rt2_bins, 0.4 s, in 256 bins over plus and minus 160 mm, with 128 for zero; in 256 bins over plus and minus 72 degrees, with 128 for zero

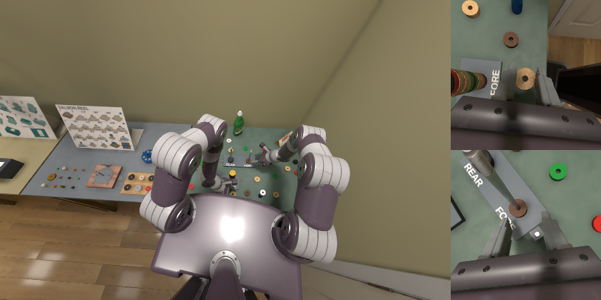R 483 -94 57, 21 54 -82, 94 -35 1, 50. L 233 7 83, 1 -57 -82, -100 -1 -1, 31. Base. Camera 10 11 914, 51 10 -86, 18 -98 0

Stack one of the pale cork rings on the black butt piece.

0 188 98 131 128 128 119 118 141 156 193 129 128 128 177 128 128 128
